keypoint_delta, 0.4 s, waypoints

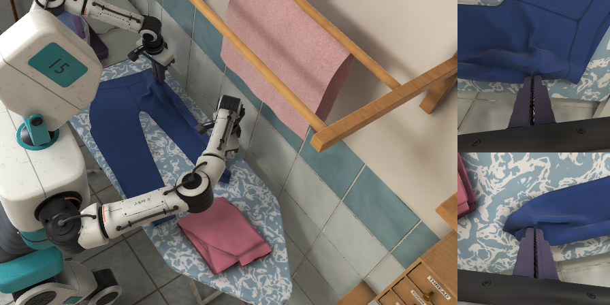R 160 1297 924, 3 100 1, -28 0 96, 2. L -62 1295 1259, 14 98 17, -79 1 61, 3. Base. Camera 1361, 12 80 59, 99 -14 0

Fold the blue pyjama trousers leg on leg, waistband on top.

R463463477509499508509499499 L467463481507500495498500498 B500500500
